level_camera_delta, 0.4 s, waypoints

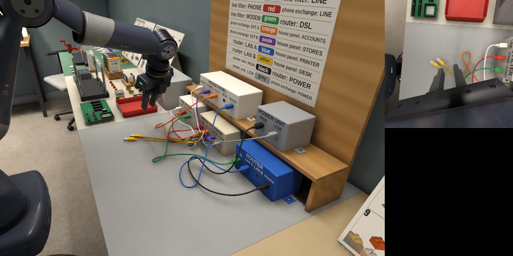R -147 357 828, -28 93 24, 65 0 76, 25. Base. Camera 486, 0 48 88, 100 -1 0

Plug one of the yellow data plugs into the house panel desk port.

R464545497500446500500
